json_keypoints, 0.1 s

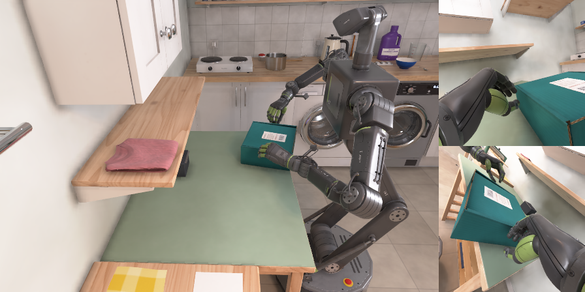R 271 -323 908, 22 27 -94, 58 73 35, 22, tips 15 29 124, 21 65 125, 4 65 125, -13 66 122, -28 67 109. L 357 25 927, 39 -72 -58, -69 18 -70, 14, tips 15 -32 124, 21 -62 125, 4 -61 125, -12 -62 121, -28 -64 109. Base. Camera 498 1143 1625, 5 -86 -51, -100 -5 -3
{"right": {"points": [243.8, -355.9, 1019.8, 258.6, -338.5, 900.2, 282.7, -308.0, 914.8], "thumb": [15.1, 28.6, 124.4], "index": [21.1, 64.9, 125.5], "middle": [3.5, 65.5, 125.2], "ring": [-12.6, 65.7, 121.6], "little": [-27.5, 67.4, 109.3]}, "left": {"points": [309.7, 111.0, 996.1, 345.1, 28.2, 915.0, 368.7, 21.9, 938.8], "thumb": [15.3, -32.5, 124.4], "index": [21.0, -61.7, 125.1], "middle": [3.8, -61.4, 125.0], "ring": [-12.4, -62.1, 121.5], "little": [-27.9, -63.9, 109.4]}, "base": [0.0, 0.0, 0.000]}

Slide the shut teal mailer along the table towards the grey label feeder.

{"right": {"points": [244.1, -354.4, 1017.8, 258.7, -337.1, 898.2, 283.0, -306.4, 912.9], "thumb": [14.9, 29.2, 124.4], "index": [21.1, 64.7, 125.4], "middle": [3.6, 65.9, 126.0], "ring": [-12.6, 64.8, 121.6], "little": [-27.4, 67.6, 109.3]}, "left": {"points": [309.0, 109.3, 983.6, 344.4, 26.4, 902.6, 368.1, 20.2, 926.6], "thumb": [15.4, -32.5, 124.5], "index": [21.0, -61.6, 125.1], "middle": [3.8, -61.5, 124.9], "ring": [-12.4, -62.7, 121.5], "little": [-28.0, -64.5, 109.4]}, "base": [-0.1, 0.1, 0.000]}
